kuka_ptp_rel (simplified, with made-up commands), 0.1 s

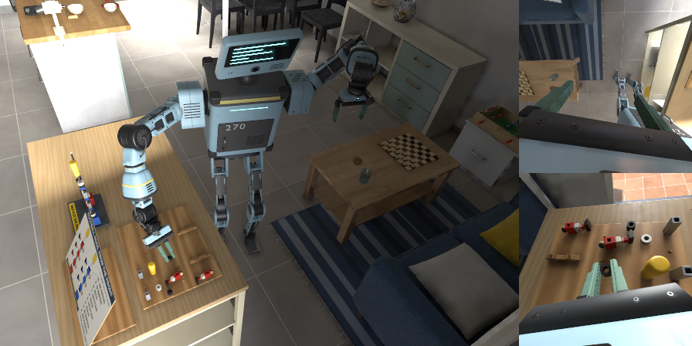R joints -59 136 9 84 86 24 -155, 559 -415 60, 64 35 -69, 48 -88 0, 19. L joints 14 132 25 105 137 -97 28, 334 367 513, 0 0 -100, 0 -100 0, 110. Torso joints 488. Base. Camera 1423 -359 1403, -67 23 -71, 25 97 8

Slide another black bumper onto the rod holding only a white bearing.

R: PTP_REL {A1 5.36, A2 -2.55, A3 -3.94, A4 3.77, A5 -2.39, A6 -0.29, A7 0.12}
R: GRIP(0.2)
L: PTP_REL {A1 -0.28, A2 0.02, A3 -0.04, A4 -0.03, A5 -0.06, A6 0.13, A7 -0.06}
